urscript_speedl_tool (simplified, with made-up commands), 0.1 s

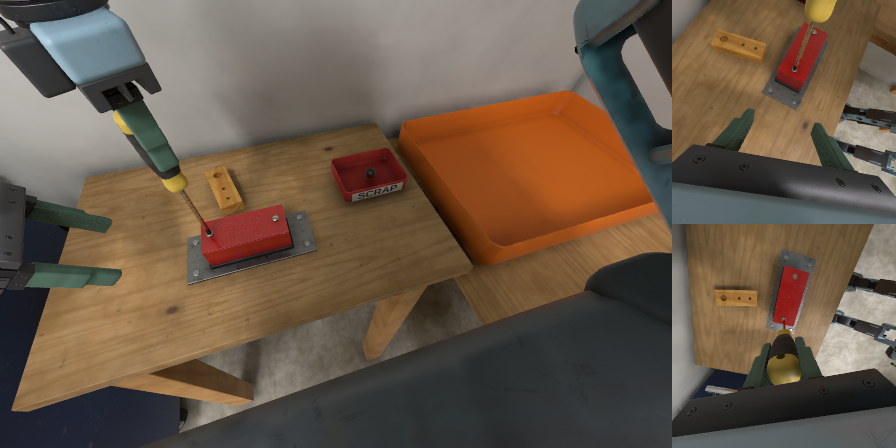R -191 185 233, 1 100 0, 70 -1 -71, 31. L -291 291 174, 48 82 31, 54 0 -84, 80. Base. Camera 399, 0 81 59, 100 0 0

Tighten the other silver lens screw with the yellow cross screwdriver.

right: speedl(in_tool([0.001, -0.001, 0.010, -0.04, -0.01, 1.48]), a=5)
right: rq_move(255)
left: speedl(in_tool([0.000, 0.000, 0.000, 0.00, 0.00, 0.00]), a=5)
left: rq_move(70)
set_base([0.000, 0.000, 0.00])
